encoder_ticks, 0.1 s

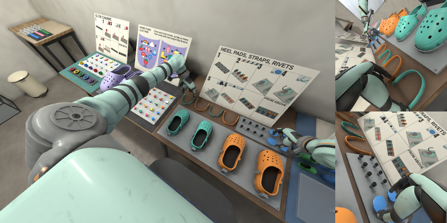R joints 58 65 -78 96 56 -33 50, 533 -241 40, 6 3 -100, 90 44 7, 29, tips 13 11 104, 13 69 105, 5 37 63. L joints 55 33 -31 41 118 -97 -60, 569 243 34, 0 0 -100, 0 100 0, 47, tips 13 1 104, 12 -79 106, 5 -37 63. Torso joints 290. Base. Camera 95 42 594, 43 35 -83, 57 -82 -5
2709,2784,1158,3140,2683,1676,2615,29,13,11,104,13,69,105,5,37,63,2678,2428,1695,2511,3387,942,1368,47,13,1,104,12,-79,106,5,-37,63,290,0,0,2048

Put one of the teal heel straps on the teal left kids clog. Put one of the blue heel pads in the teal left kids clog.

2709,2784,1158,3139,2683,1677,2614,29,13,10,104,13,69,105,5,37,63,2677,2429,1695,2513,3388,942,1370,47,12,2,104,12,-80,106,5,-37,63,290,0,0,2048
